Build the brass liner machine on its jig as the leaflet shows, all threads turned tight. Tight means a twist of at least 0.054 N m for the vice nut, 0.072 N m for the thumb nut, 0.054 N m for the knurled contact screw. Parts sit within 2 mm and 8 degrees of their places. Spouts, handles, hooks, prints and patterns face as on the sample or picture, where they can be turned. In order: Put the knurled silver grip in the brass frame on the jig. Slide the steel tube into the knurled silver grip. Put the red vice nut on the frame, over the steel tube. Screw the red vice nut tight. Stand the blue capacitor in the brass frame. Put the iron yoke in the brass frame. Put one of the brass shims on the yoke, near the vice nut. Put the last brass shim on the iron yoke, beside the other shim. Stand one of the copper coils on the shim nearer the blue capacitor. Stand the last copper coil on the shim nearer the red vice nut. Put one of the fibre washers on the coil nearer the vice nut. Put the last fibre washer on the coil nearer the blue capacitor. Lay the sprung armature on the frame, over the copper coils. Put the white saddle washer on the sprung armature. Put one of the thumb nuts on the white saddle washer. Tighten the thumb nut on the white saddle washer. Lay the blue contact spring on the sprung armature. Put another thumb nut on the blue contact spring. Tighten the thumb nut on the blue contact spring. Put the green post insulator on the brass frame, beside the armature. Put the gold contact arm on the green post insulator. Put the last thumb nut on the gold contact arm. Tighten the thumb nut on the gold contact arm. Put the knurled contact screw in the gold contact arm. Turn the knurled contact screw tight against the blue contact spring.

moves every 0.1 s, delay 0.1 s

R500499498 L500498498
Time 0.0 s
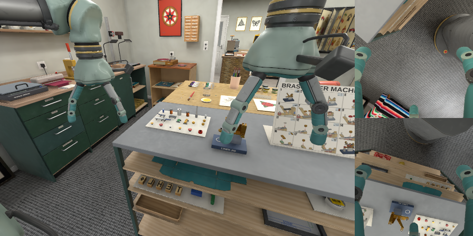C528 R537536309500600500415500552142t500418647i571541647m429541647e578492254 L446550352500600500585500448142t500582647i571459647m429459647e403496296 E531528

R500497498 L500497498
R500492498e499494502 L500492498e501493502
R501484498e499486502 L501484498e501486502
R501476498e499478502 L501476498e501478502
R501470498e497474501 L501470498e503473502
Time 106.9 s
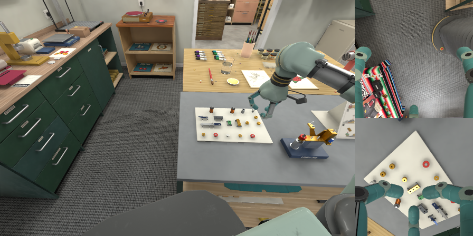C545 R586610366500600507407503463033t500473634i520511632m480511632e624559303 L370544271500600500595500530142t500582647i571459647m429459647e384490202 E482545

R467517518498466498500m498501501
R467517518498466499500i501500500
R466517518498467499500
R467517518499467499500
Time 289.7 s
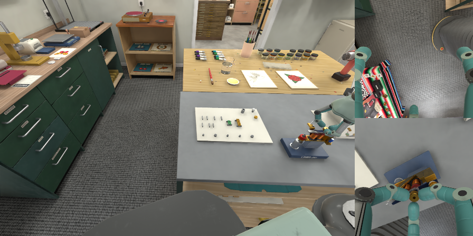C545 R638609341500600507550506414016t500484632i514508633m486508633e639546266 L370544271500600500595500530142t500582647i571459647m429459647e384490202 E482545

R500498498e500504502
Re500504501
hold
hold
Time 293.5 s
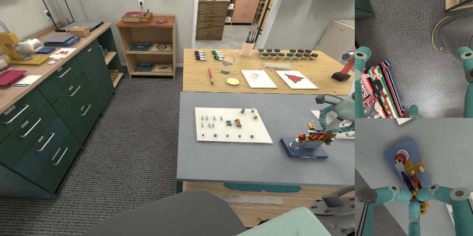C545 R639609341500600507589496545010t500487632i512506633m490507632e632523272 L370544271500600500595500530142t500582647i571459647m429459647e384490202 E482545

R500499499501570505500i495498497m503496497
R500499499501551504500
hold
R500499499500508501500
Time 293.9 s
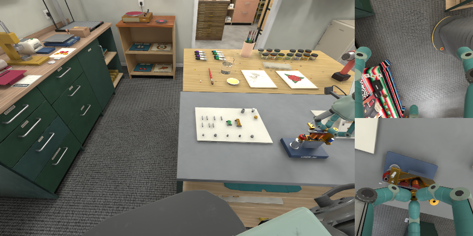C545 R639609341500600508594502466010t500486633i512506633m490506632e628515276 L370544271500600500595500530142t500582647i571459647m429459647e384490202 E482545

hold
hold
hold
Rt500503498m502497498
Rt500501499i498499499m501499499
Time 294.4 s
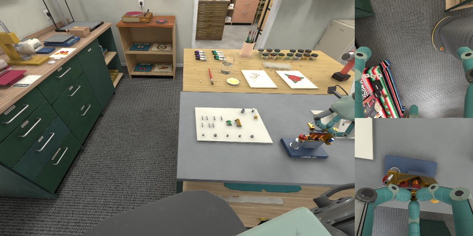C545 R638609341500600507591503459010t500486633i512506633m490506632e627515276 L370544271500600500595500530142t500582647i571459647m429459647e384490202 E482545

Rt500499500i501500500m499500500
Rt500498500i502501500m498501500
Rt500497500i503501500
Rt500498500i502502500m498502500
Rm498501500
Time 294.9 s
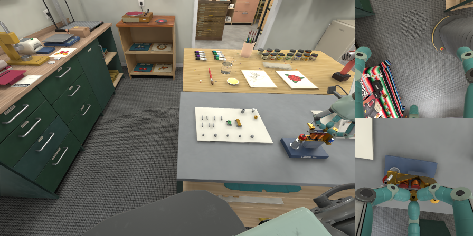C545 R639609341500600507591503459015t500484633i514507633m488507632e627515276 L370544271500600500595500530142t500582647i571459647m429459647e384490202 E482545

R499496498m498501501
R499493498500498499500
R499492498501480498500
R500494499501458496500
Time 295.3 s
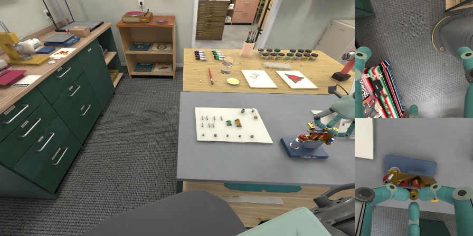C545 R638608341501600507593502464017t500484633i514508633m486508633e627514276 L370544271500600500595500530142t500582647i571459647m429459647e384490202 E482545

R500497499502440495500
R500499499501434494500
R500499498501433494500
R499499499501433493500
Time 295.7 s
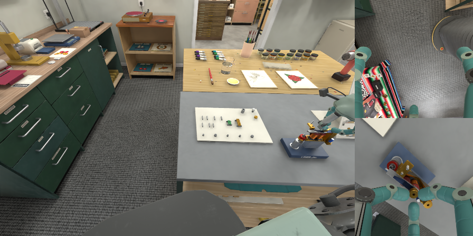C545 R638607341501600509596497527017t500484633i514508633m486508633e631519271 L370544271500600500595500530142t500582647i571459647m429459647e384490202 E482545

R499499499501433493500
R499499499501432493500
R499499498500432493500
R499498498500432493500
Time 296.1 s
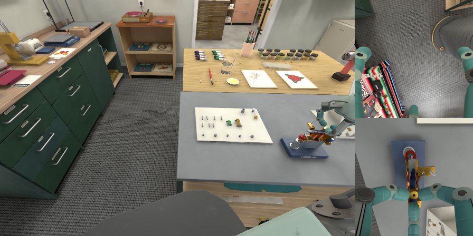C545 R638608341500599511547490588017t500484633i514508633m486508633e634527267 L370544271500600500595500530142t500582647i571459647m429459647e384490202 E482545

R499498498500433493500
R500498499500433493500e506520497
R500499499500433492500
R500499499500433492500
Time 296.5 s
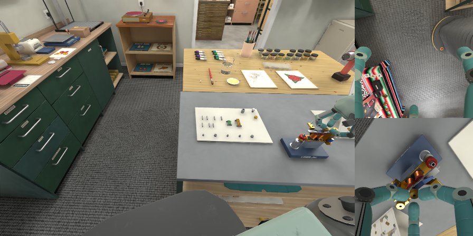C545 R638607341500599511459490591017t500484633i514508633m486508633e637534265 L370544271500600500595500530142t500582647i571459647m429459647e384490202 E482545

R499499499500433492500
R500498498499433493500
R499498499499432493500
R500498499500432493500
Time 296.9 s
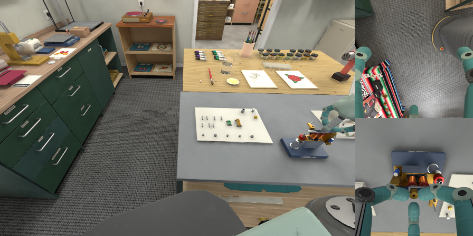C545 R638607341500599510406497533017t500484633i514508633m486508633e638538265 L370544271500600500595500530142t500582647i571459647m429459647e384490202 E482545

R500499499500433493500e502512499
R500499498500433493500
R499499498500433492500
R499498499500432492500
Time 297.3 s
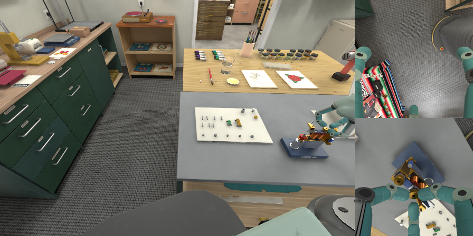C545 R639607340500599510407504464017t500484633i514508633m486508633e638541264 L370544271500600500595500530142t500582647i571459647m429459647e384490202 E482545

R499498499500432493500
R500498499500432493500e501510502
R500498499500433493500
R500499499500435493500
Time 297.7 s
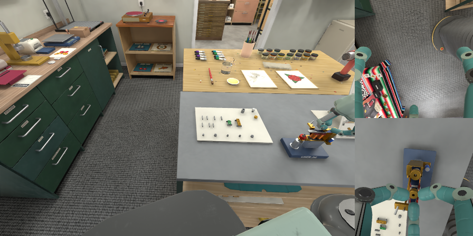C545 R639607341500599510472510405017t500484633i514508633m486508633e639544264 L370543271500600500595500530142t500582647i571459647m429459647e384489202 E482545

R500501499500453495500
R500505498500475497500
hold
R499502499
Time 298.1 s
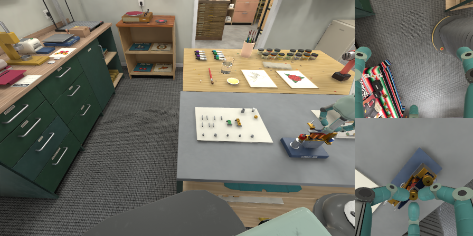C545 R639608341501599510513510401017t500484633i514508633m486508633e639545264 L370543271500600500595500530142t500582647i571459647m429459647e384489202 E482545

hold
R499499499
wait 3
Rt500505500i495498500m504498500
hold
Rt500505500i495498500m505497500
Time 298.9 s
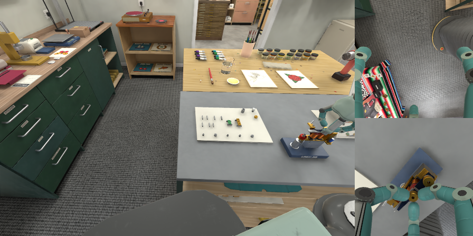C545 R638609341501599510513510401015t500484633i514507633m487508633e639545264 L370543271500600500595500530142t500582647i571459647m429459647e384489202 E482545

Rt500499500i499500500m502499500
Rt500502498i497498497m503498497
Rt500504497i495497496m505497496
R500499499500510501500t500503498i496498497m503498497
R500499499500531504500i497498498
